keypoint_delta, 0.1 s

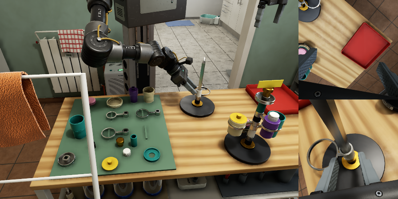R 207 545 849, 69 71 -14, -19 0 -98, 36. L 488 254 908, 0 100 0, 87 0 48, 110. Base. Camera 647, 0 58 81, 100 0 0

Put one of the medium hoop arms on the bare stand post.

R465489500501500498500500498 L500500500 B500500500
